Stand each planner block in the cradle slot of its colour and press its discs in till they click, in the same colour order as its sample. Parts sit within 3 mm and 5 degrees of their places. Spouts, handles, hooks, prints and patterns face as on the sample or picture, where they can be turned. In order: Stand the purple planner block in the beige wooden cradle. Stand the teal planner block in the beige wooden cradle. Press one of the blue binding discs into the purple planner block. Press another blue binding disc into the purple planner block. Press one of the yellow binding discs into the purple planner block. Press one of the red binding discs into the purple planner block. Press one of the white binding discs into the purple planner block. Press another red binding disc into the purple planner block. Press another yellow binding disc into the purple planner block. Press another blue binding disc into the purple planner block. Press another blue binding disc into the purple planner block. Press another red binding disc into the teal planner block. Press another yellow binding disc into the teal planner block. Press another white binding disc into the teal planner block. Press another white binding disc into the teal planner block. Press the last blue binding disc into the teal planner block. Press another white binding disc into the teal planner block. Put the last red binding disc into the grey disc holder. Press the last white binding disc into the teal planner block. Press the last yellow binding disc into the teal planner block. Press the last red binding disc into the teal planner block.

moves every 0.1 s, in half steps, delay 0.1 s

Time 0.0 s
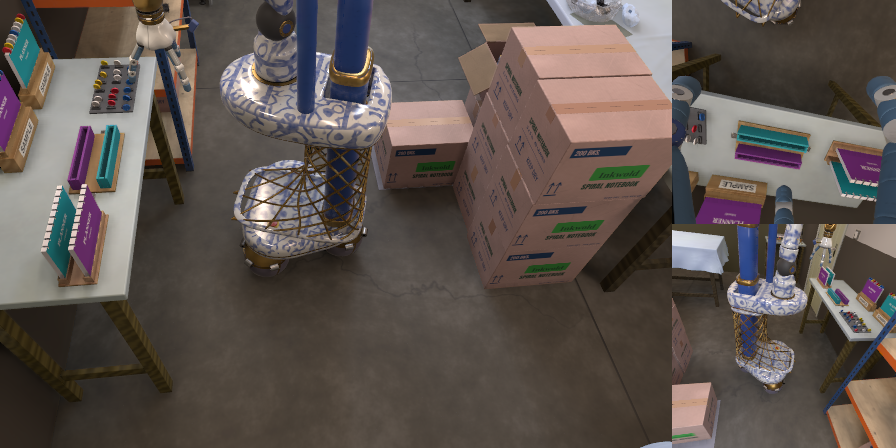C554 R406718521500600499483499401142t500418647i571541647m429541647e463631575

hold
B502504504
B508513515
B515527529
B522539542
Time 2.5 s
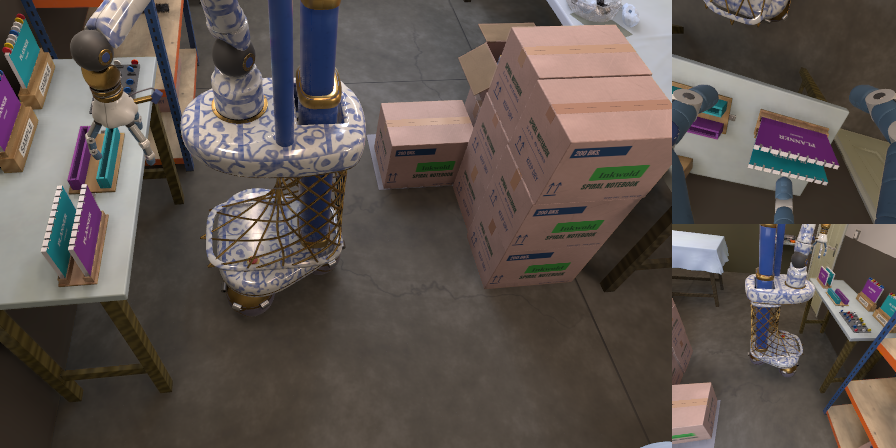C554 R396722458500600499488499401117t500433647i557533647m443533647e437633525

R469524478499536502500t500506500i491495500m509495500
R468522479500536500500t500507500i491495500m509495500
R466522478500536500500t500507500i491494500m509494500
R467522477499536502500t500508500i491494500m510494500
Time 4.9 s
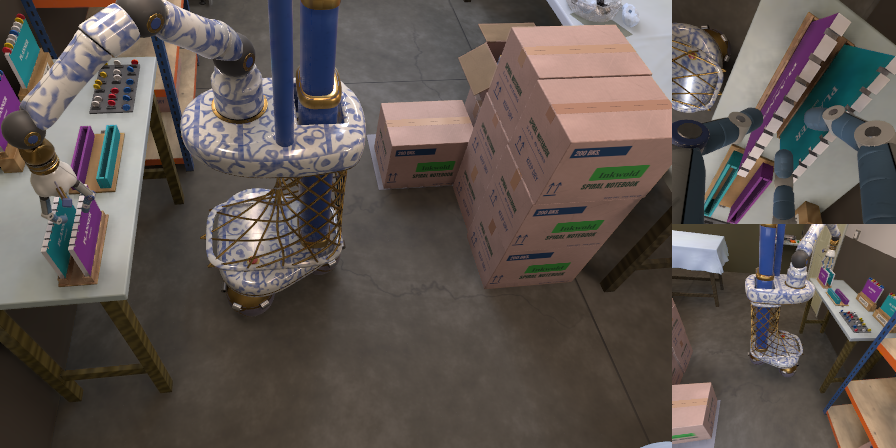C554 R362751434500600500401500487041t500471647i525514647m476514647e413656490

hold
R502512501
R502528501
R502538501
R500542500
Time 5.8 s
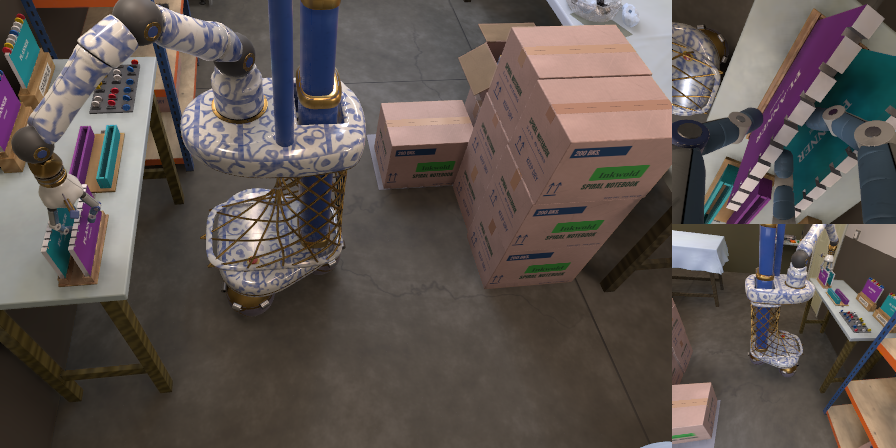C554 R362761435500600500401500487041t500471647i525514647m476514647e411660487

hold
Rt500503500i498499500m502499500
Rt500508500i493496500m507496500
Rt500512500i490494500m510494500
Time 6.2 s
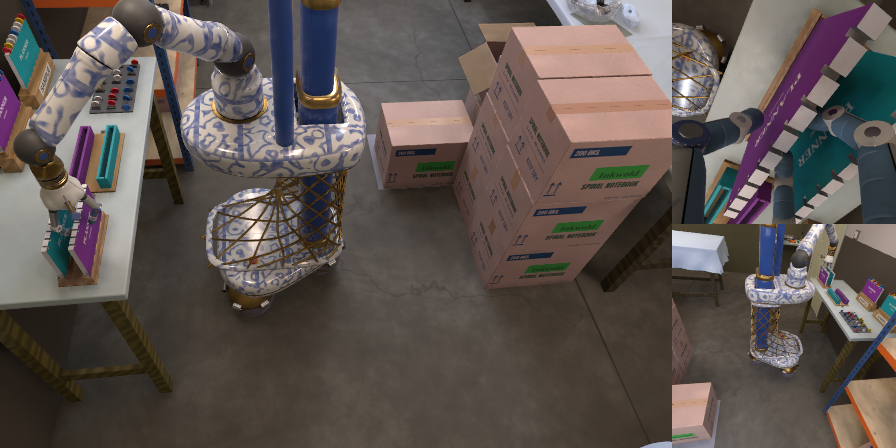C554 R362762435500600500401500487039t500473647i524514647m476514647e411660487

Rt500512500i489494500m511494500
Rt500504498i494497497m506497497
Rt500515493i481489489m519489489
Rt500524486i472483479m528483479
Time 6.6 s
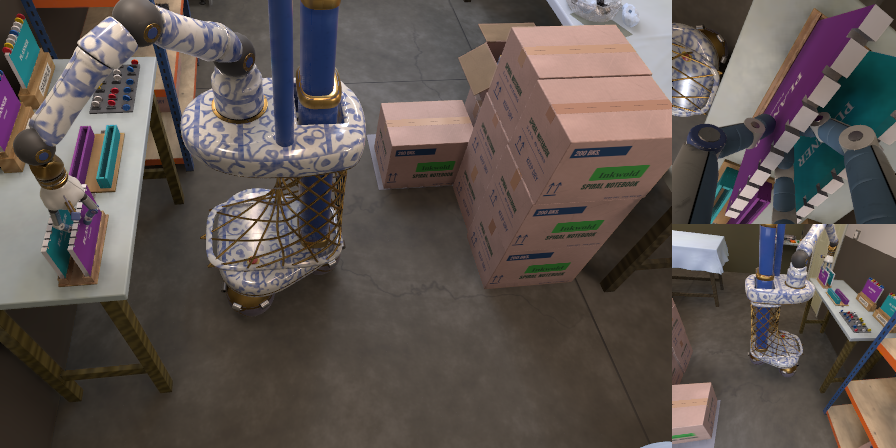C554 R362762435500600500401500487016t500483646i513508646m487508646e411660487

Rt500530480i470481474m530481474
R500496500t500531478i476481477m524481477
R500484500t500531479i474482475m523481478
R502466501t500529481m526481475
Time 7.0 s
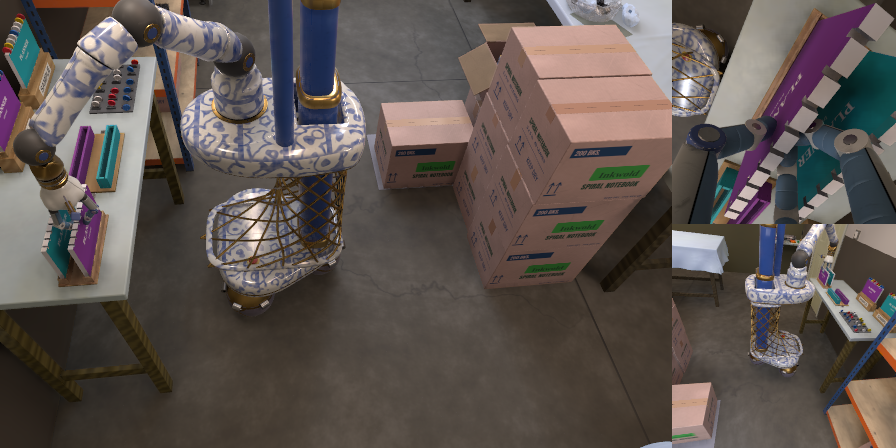C554 R362762435500600500401500487005t500485645i505507642m495507642e411660487

R501444503
R498430511
R494438543
R490458577i475481476e517456547
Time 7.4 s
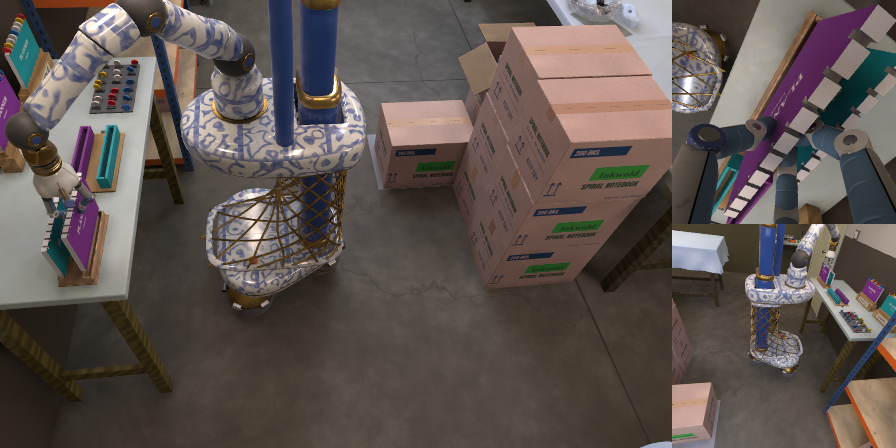C554 R362751436500600500401500487005t500485645i505507642m495507642e413656490

R488478601
R487492608
R483498610i475482476
R479500610t500528482m525482476
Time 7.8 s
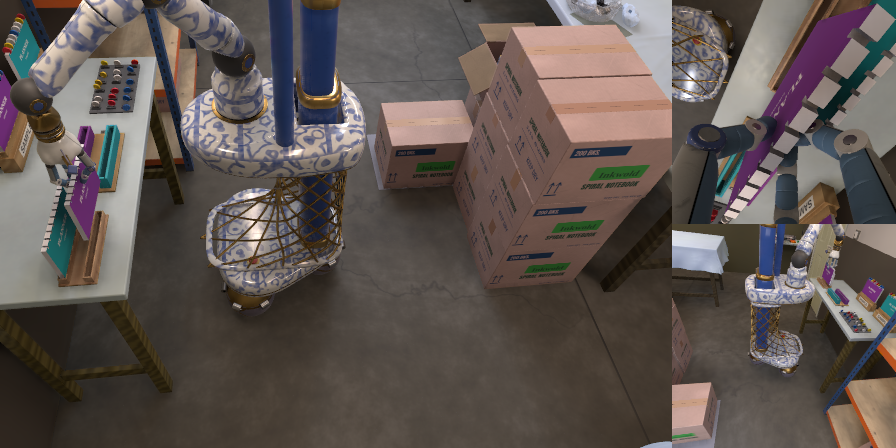C554 R359747457499600500401499487005t500485645i505507642m495507642e415647501

R472500609501500498500
R464500606
R453500602502500497500
R447502596502500497500
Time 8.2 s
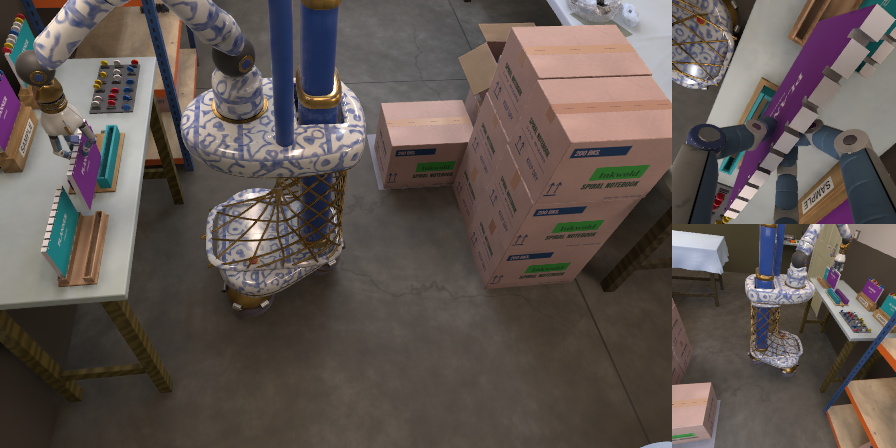C554 R352747479500600500401500487005t500485645i505507642m495507642e415642511

R440504592500500496500i475482477
R439504590500500496500
R444502578
R453502565501500498500
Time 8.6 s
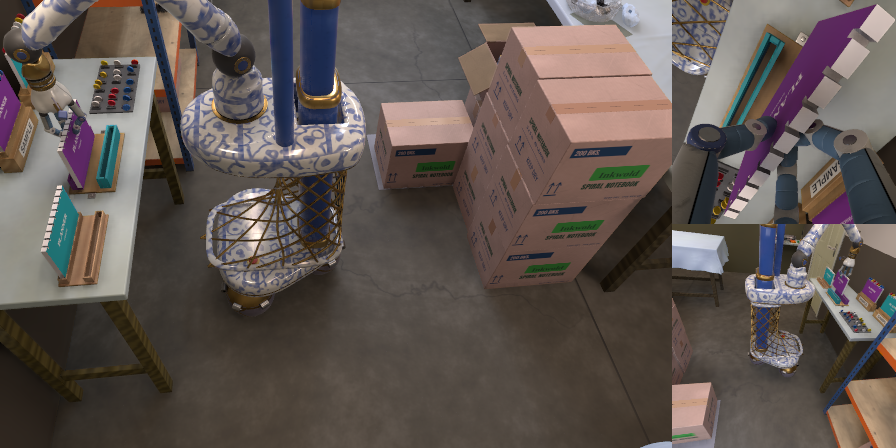C554 R340748499503600500401503487005t500485645i505507642m495507642e407644517

R466500547
R477500533
R488500516i476482477
Rm525482477
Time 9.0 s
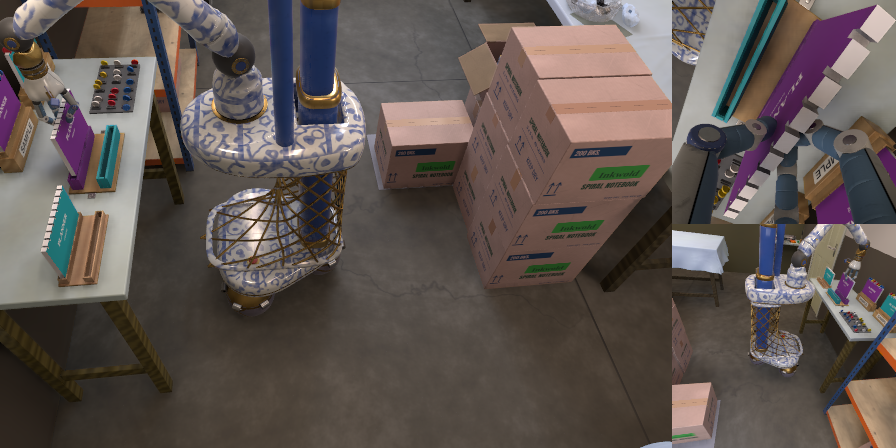C554 R334749508504600500401504487005t500485645i505507642m495507642e402647520

hold
hold
R500498500501500498500
hold
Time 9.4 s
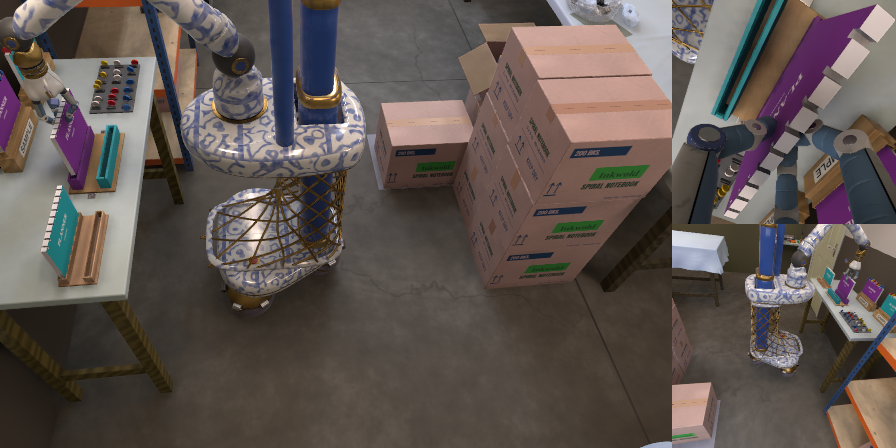C554 R333749508504600500401504487005t500485645i505507642m495507642e402647520

R500500500501500503500
R500502500500500507500
R500504500
R500510500500500504500
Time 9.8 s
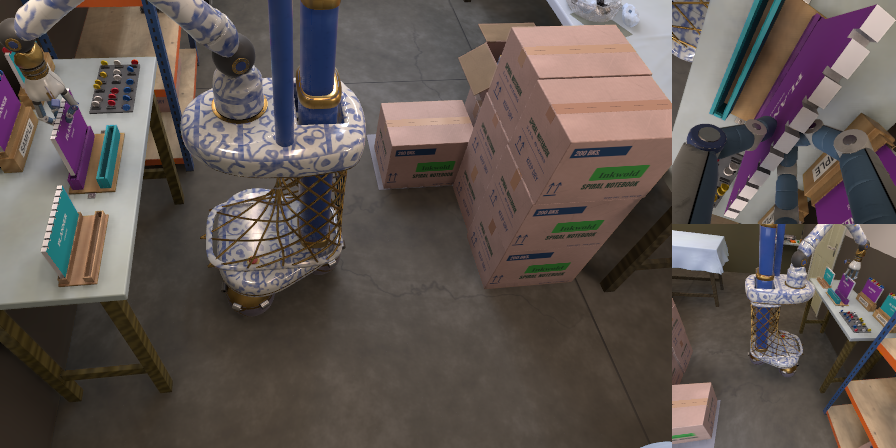C554 R333750508501600501401501487005t500485645i505507642m495507642e402647520

R500516500501500503500
R500518500
R500524500
R500530500
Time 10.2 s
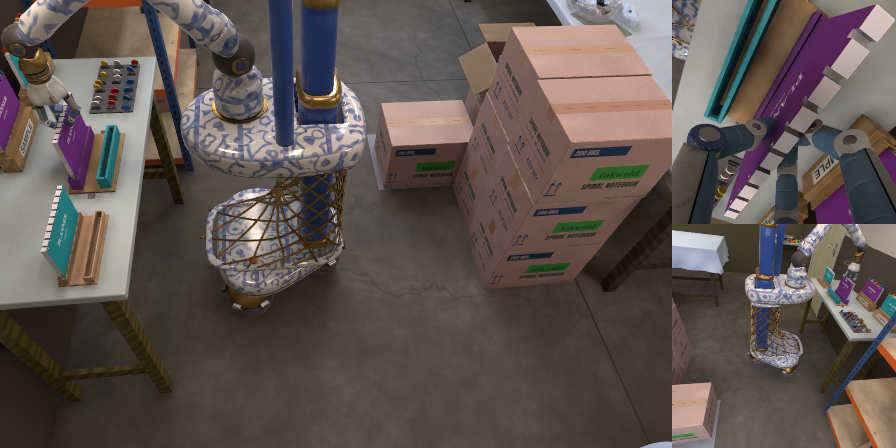C554 R333753508500600501401500487005t500485645i505507642m495507642e401647519

R502534501
R500532500
R500524500
R500516500
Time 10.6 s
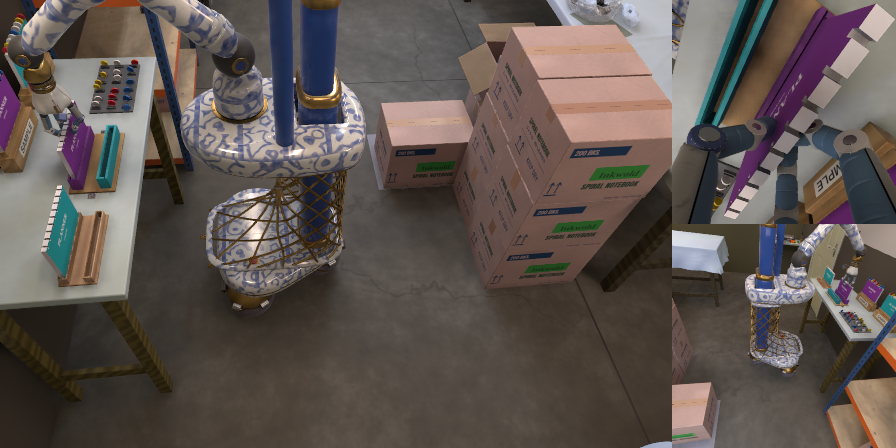C554 R333760508500600501401500487005t500485645i505507642m495507642e399649518

R502508501
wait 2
R500500500t500515492i487490490m514490490
Rt500501500i499500500m501500500
Rt500499500i501500500m499500500
Rt500499500i501501500m499501500
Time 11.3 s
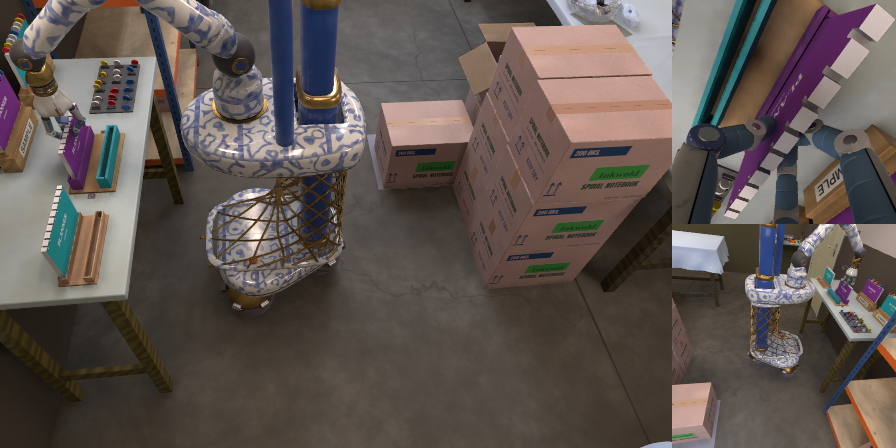C554 R333762508500600501401500487007t500484646i506507642m494507643e398650518

Rt500499499i501500499m499500499
Rt500498500i502501500m498501500
Rt500490500i511504502m489504502
Rt500487500i514506503m486506503
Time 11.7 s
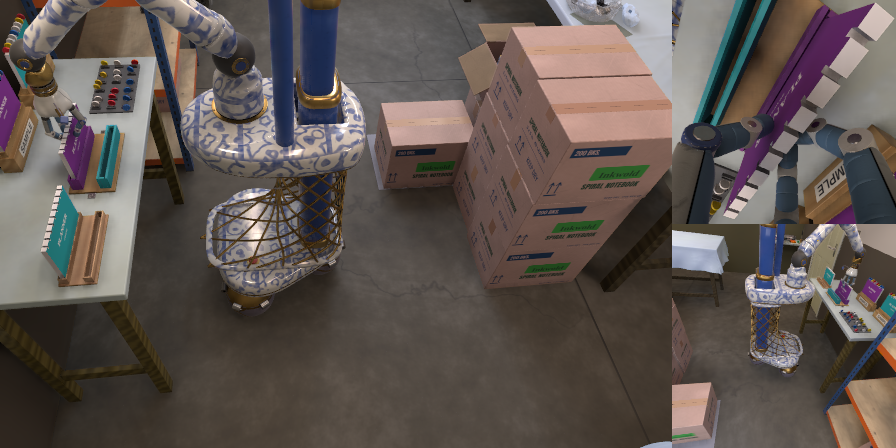C554 R333762508500600501401500487012t500481646i508509643m492509643e397650518

Rt500491501i514505503m486505503
Rt500497501i509503502
Ri505501501m495501501
Ri503501501
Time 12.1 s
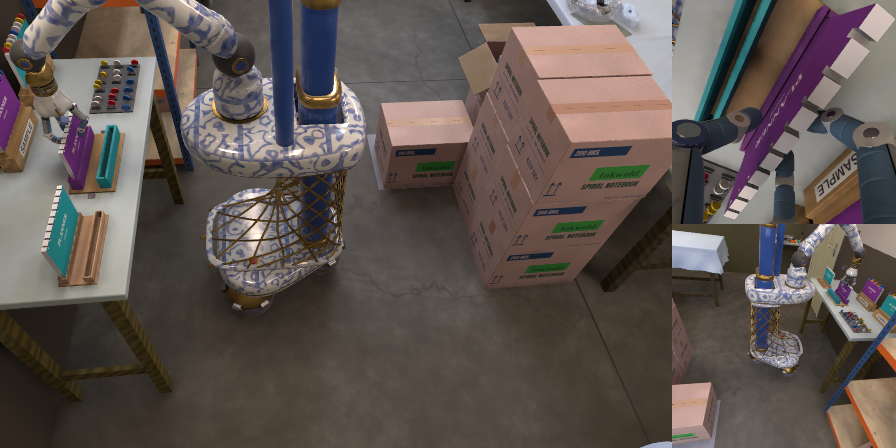C554 R333762508500600501401500487039t500471647i523514646m477514646e397650518

R500492500
R500476500
R500454496m499501500
R502432488
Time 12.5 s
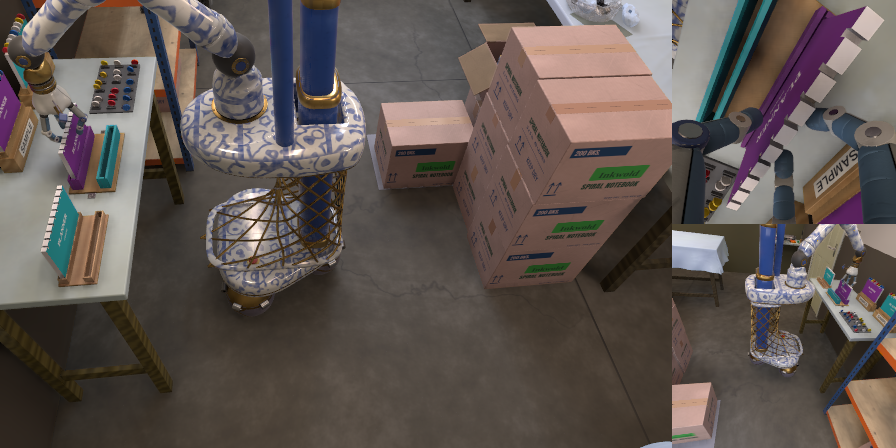C554 R333759508500600501401500487041t500471647i525515647m476514646e398650518

R506434465
R514460432e524494474
R518484404
R519494394
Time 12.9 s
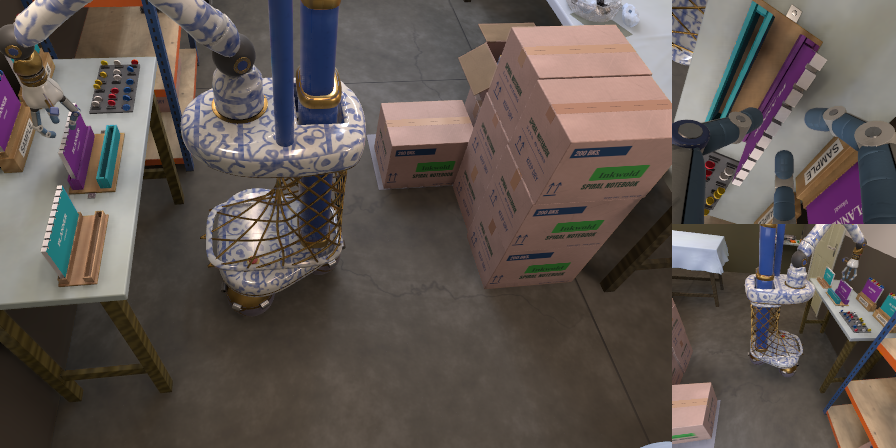C554 R335748498500600501401500487042t500471647i525515647m475515646e404646517

R519496398
R520496396
R520498396
R519498395
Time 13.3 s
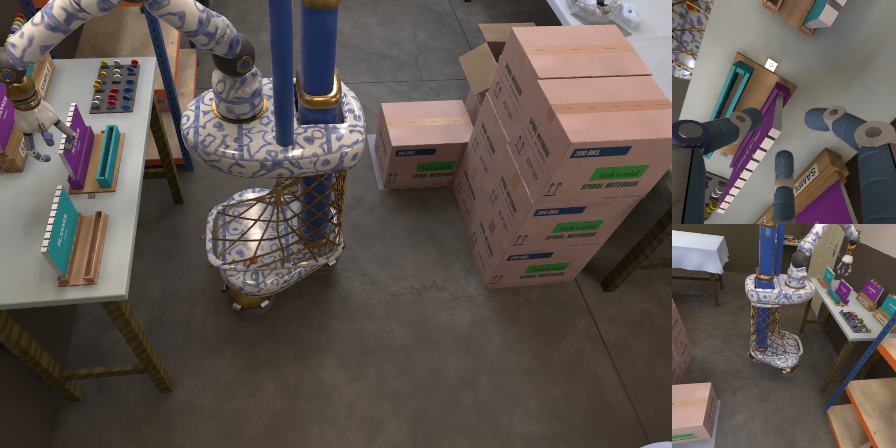C554 R339747476500600501401501487042t500471647i525515647m475515646e405649508

R518496397497500501500
R519496398
R520496396
R520498396
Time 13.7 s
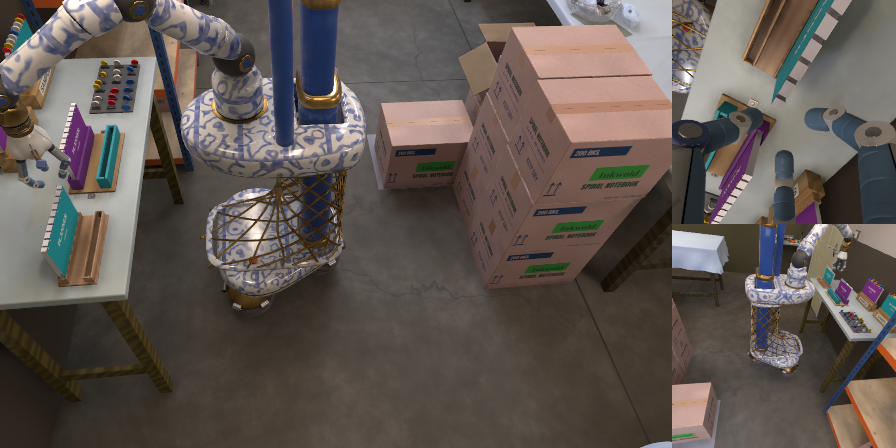C554 R343747454500600501401500487042t500471647i525515647m475515646e405654499

R518500404
R515504418499500502500
R511514441
R506526469
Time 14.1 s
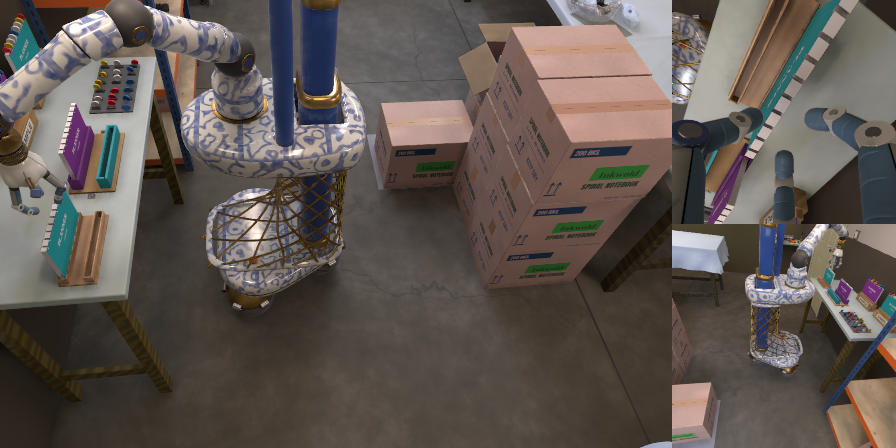C554 R347747435500600501401500487042t500471647i525515647m475515646e405662489

R502526489
R499512497
hold
hold
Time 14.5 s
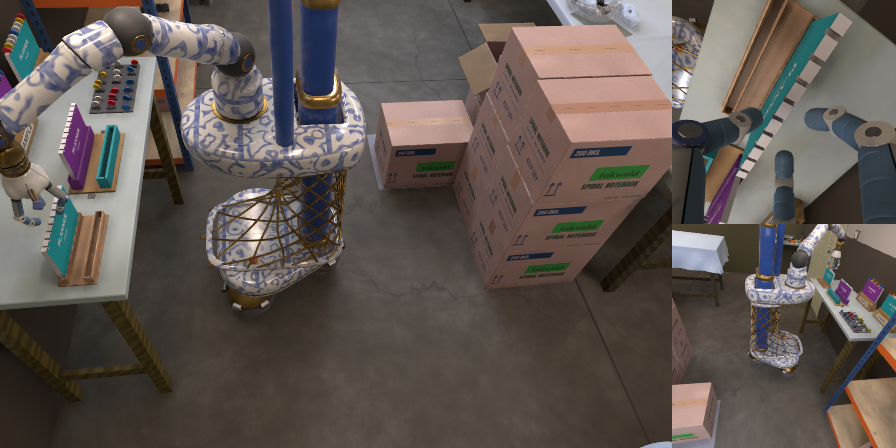C554 R347751433500600500401500487042t500471647i525515647m475515646e404666486

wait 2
R502512501
R502526501
R502538501
R500542500
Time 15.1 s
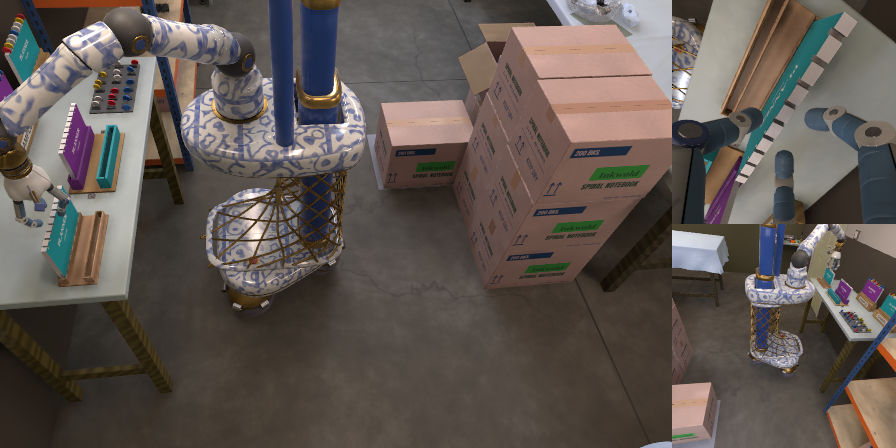C554 R347754433500600500401500487042t500471647i525515647m475515646e404666486

R499540502
R502532501
R500516500
hold
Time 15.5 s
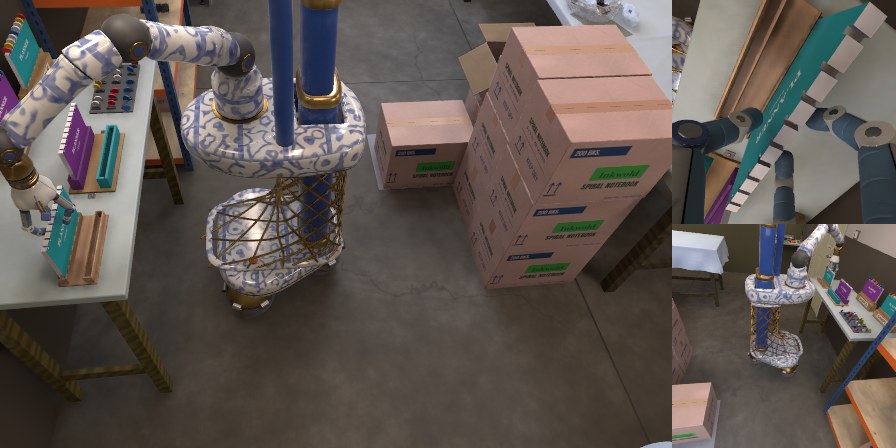C554 R347762433500600500401500487042t500471647i525515647m475515646e403669485

R500500500
Rt500503500i498498500m502499500
Rt500509500i493495500m506496500
Rt500513500i490494500m510494500
Rt500512500i489494500m510494500
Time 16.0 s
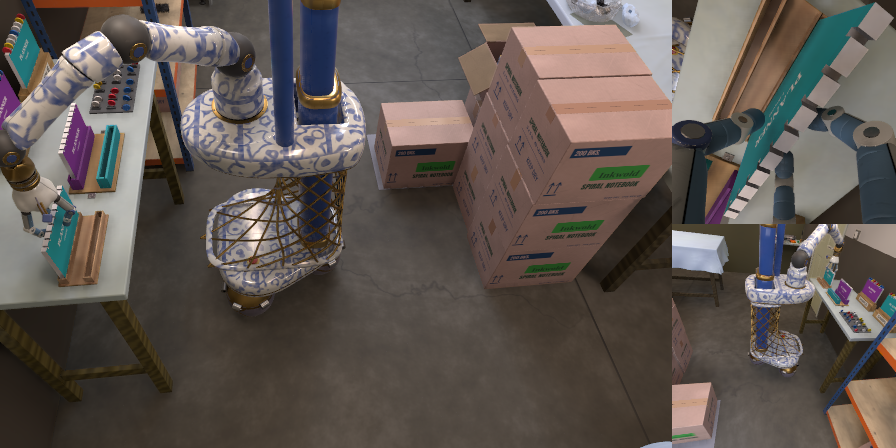C554 R347762433500600500401500487037t500474647i523513647m477514646e403669484

Rt500506500i495497500m508495500
Rt500504500i495497500
Rt500507497i493495496m505497497
Rt500516491i482489488m516490489
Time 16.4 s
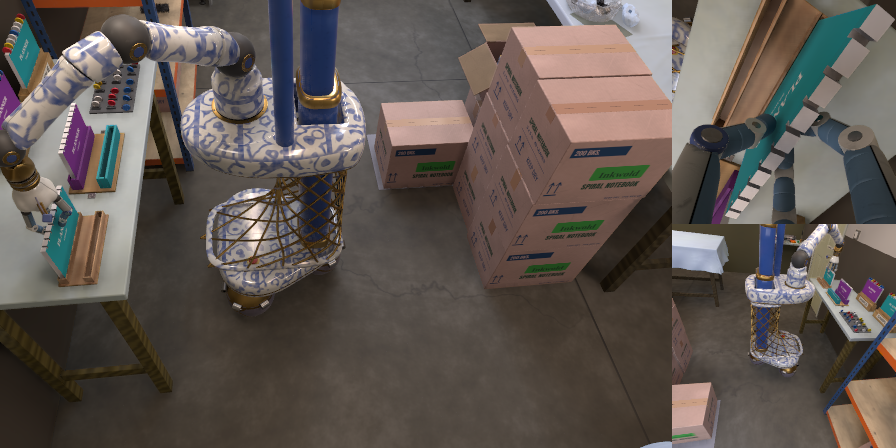C554 R347762433500600500401500487017t500484648i515509647m486509647e403669484

R500498500t500521487i477486483m521487484
R499484502t500518490i485488489m514489490
R499468502t500518490i491487492m510488493
R499446502t500520488i489485490m511486491
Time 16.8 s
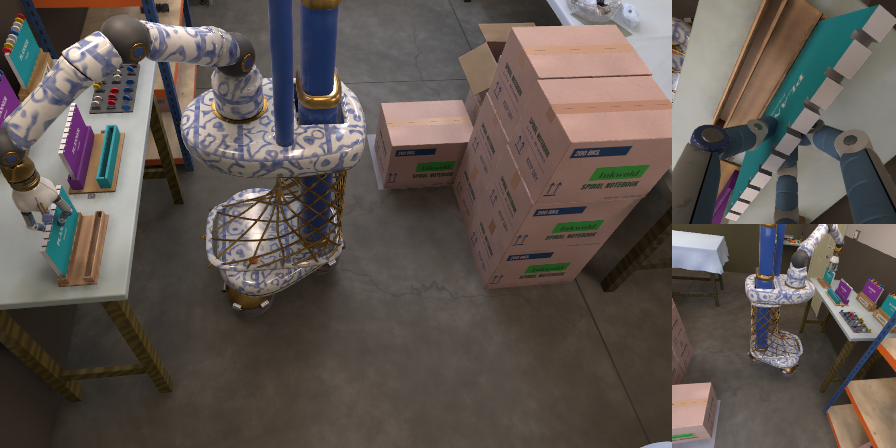C554 R347762433500600500401500487007t500486646i506508643m493508643e403669485

R500434507t500521488i489484490
R503438539t500519489m510485490
R506454575i491484491m509486491e523442541
R505476600501500498500
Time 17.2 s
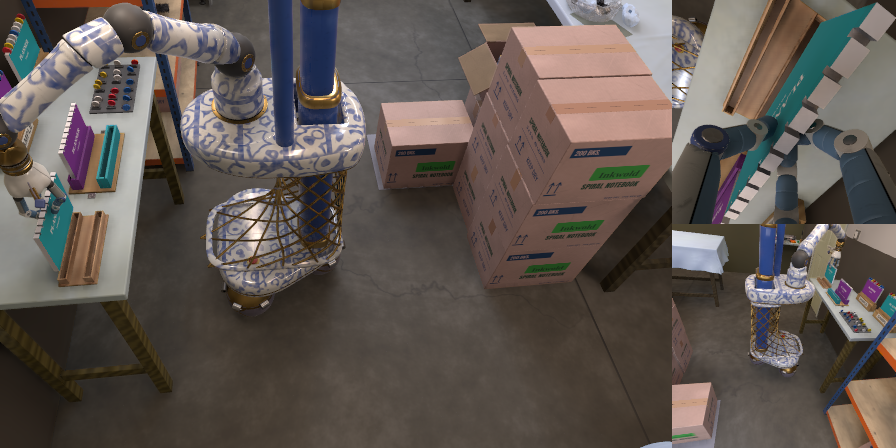C554 R348750436500600500401500487007t500486646i506507643m493507643e405663488

R507494605i493485492m508486492
R506502610
R505500611501500498500
R506500610
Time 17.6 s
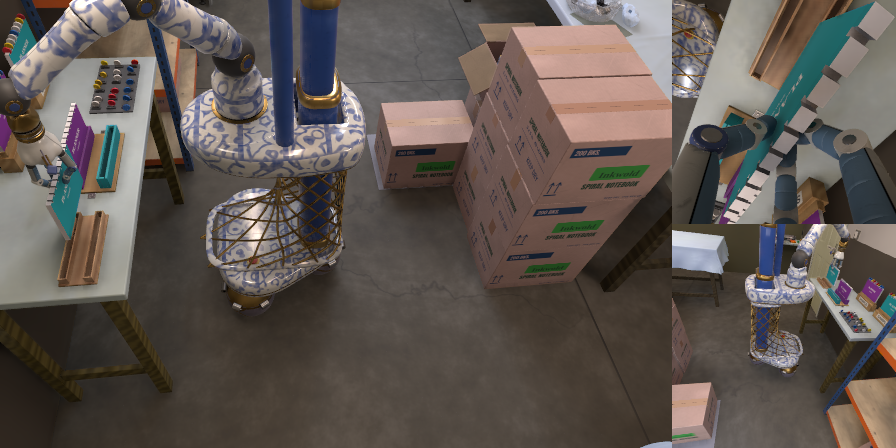C554 R349748457500600500401500487006t500485646i506507643m493507643e410651500

R507500608501500498500i494484493m507486493
R507500608501500498500
R506500610
R507500608502500497500t500519490i485489489m514490490
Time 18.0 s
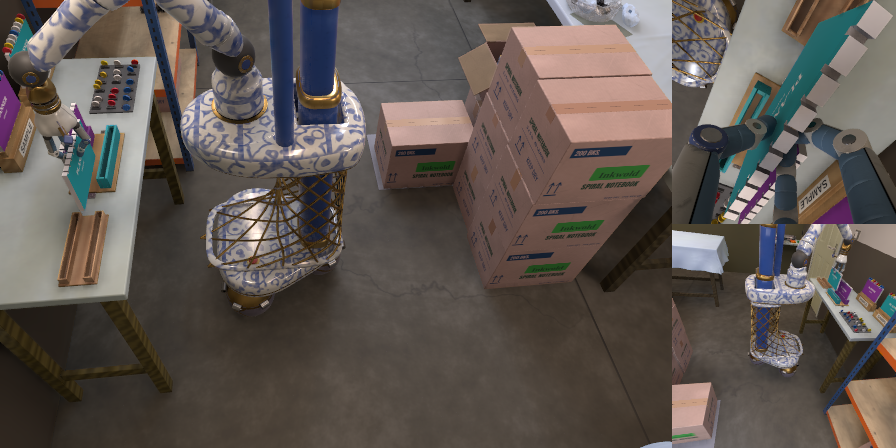C554 R350748480500600500401500487006t500485646i506506644m493506643e413644511

R507500605
R505500593i486489489m513490490
R505500576t500518491i488489490m512490491
R503500555t500517491m511490491
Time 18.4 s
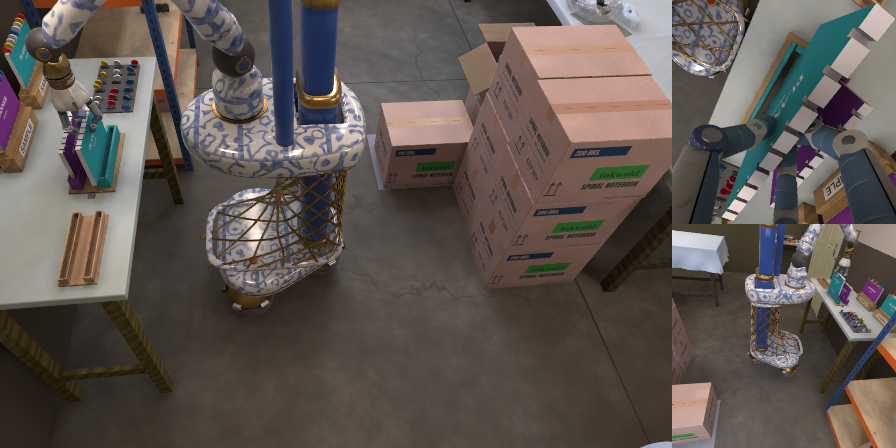C554 R351749502501600500401501487006t500485646i505507643m493507643e415640520

R501498538i489489491m511490492
R500498521m510491492
R500498507t500516492i490490492
hold
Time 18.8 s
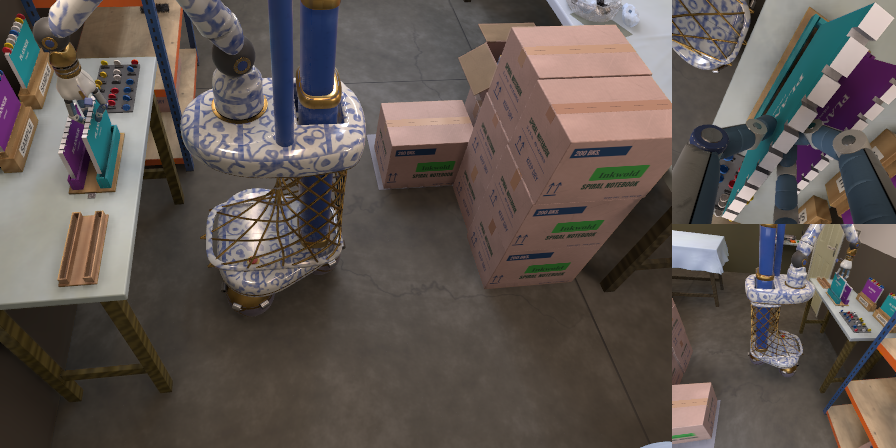C554 R352749511502600501401502487006t500485647i505507643m493507643e415639524

hold
R500504500498500496500m509491493
R499510502i491490492
R497516501498500496500
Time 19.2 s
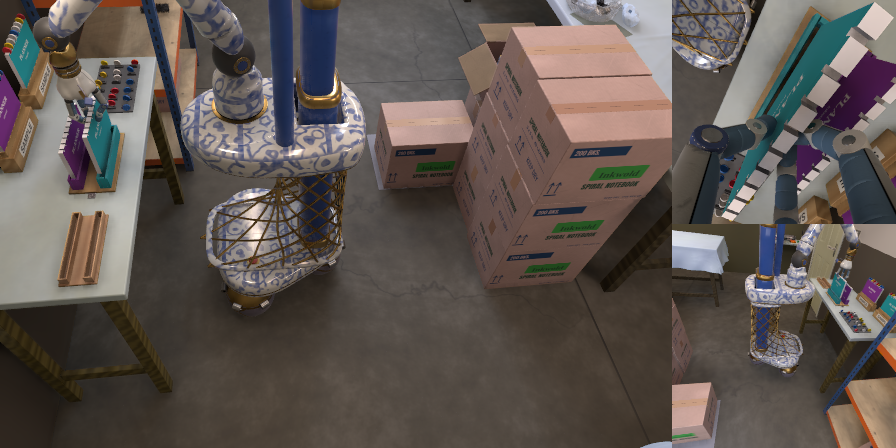C554 R352749511503600500401503487006t500485647i505507643m493507643e415639523

R500518500i491490493
R500524500
R502530501
R502536497
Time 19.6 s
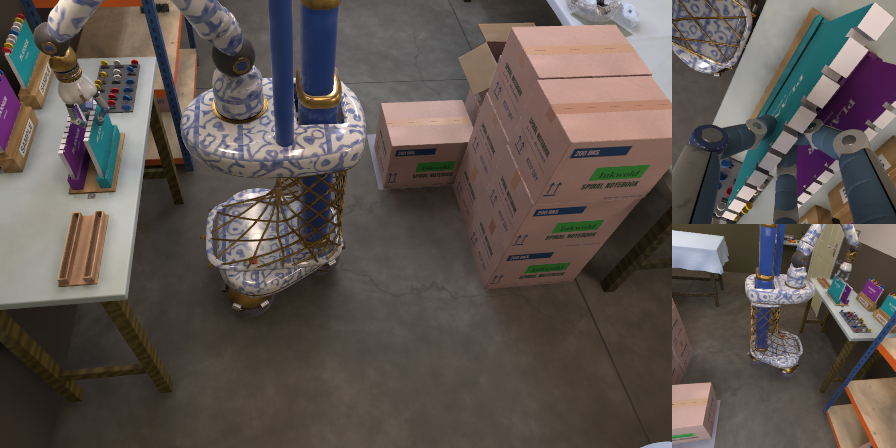C554 R351754511504600499401504487006t500485647i505507643m493507643e412640523

R502542492
R502538492
R501528494i494489494m512491492
Rt500517491i491490492
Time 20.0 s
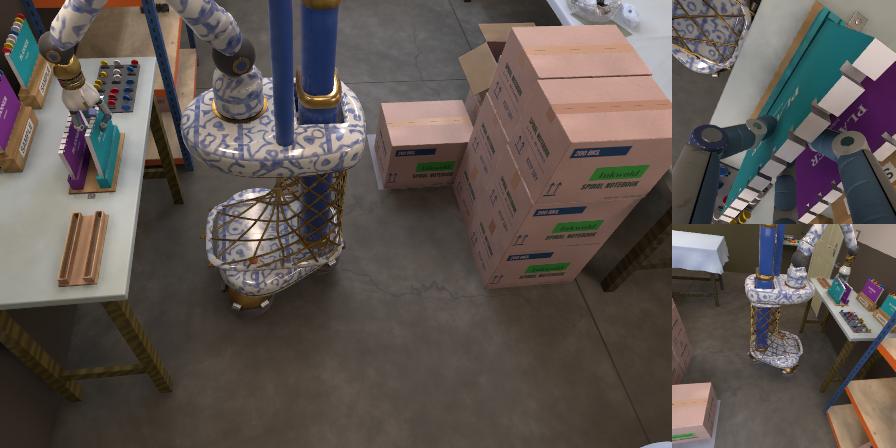C554 R351760511504600499401504487006t500485646i503507642m492507643e408642521

R501516494m513490491
Rt500518490i490489491m514490490
Rt500519490i488488490m515489489
R503510495t500520489i487487489m517487488
R502496497t500521488i486486487m518487486
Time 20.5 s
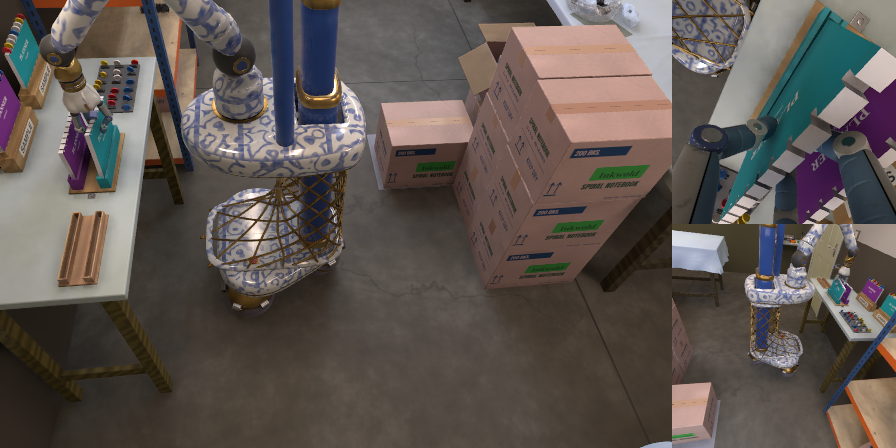C554 R351761511504600499401504487006t500486646i503507642m492508643e408643521

R500482496i485486487
R499466497
R501456503i485486487
R500460504502500501500i486486487m517487487
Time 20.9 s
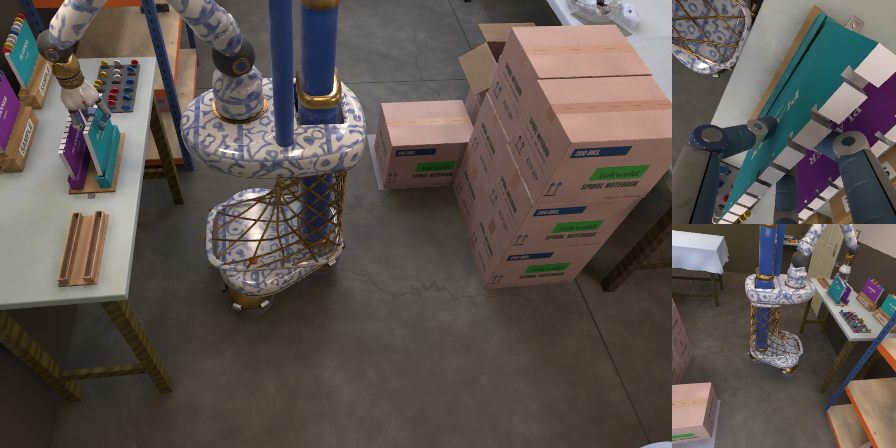C554 R352756511504600499401504487006t500486646i503508642m493508643e410642522

R501470503506500501500
R499484502511500502500
R501496503513500501500i486486488
R500506504515500502500e499506474
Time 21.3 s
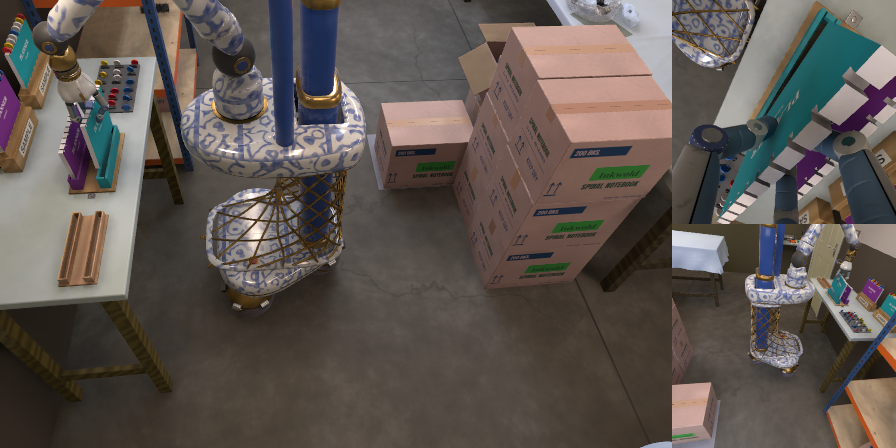C554 R352751512503600504401504487006t500486646i503508642m493508643e413640522

R500508504515500502500t500520489
R501506503515500502500
R500506504512500502500m516487488
hold
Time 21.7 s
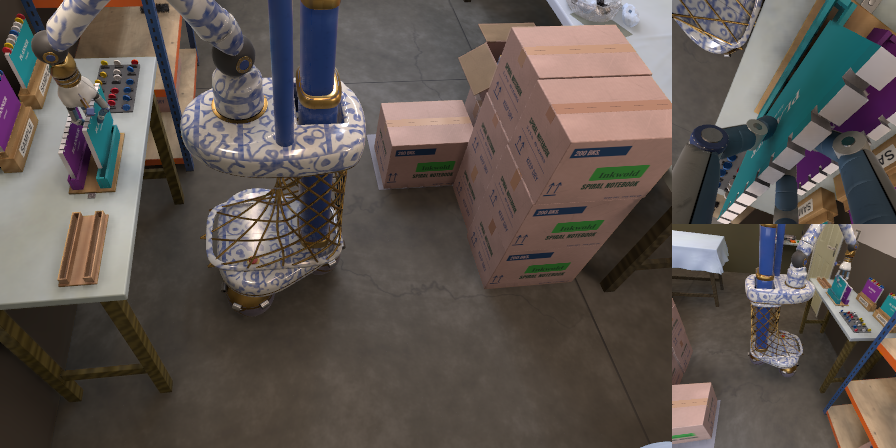C554 R352753513502599515401504487006t500486646i503508642m493507643e413641518

hold
Ri487487489m516488488
hold
R500498500503500499500m515488488
R500504500503498499500t500519489
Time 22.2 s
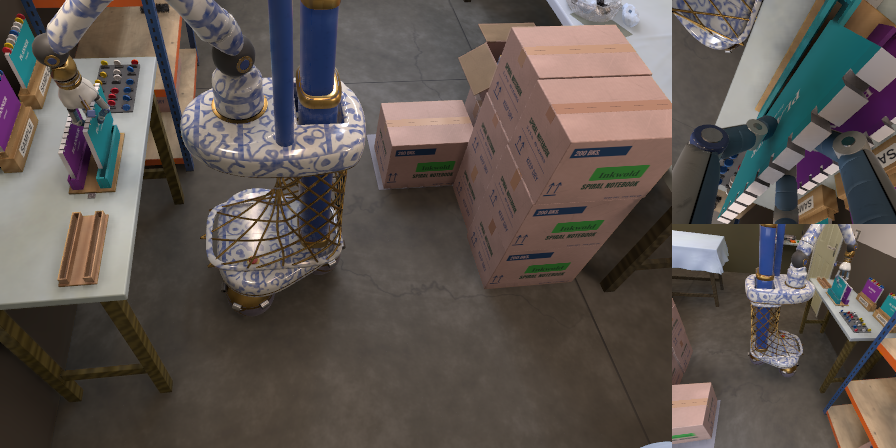C554 R351754513502599516401504487006t500486646i503508642m493507643e413641517

R500510500502496497500
R500514500
R500518500
R501526498t500520489
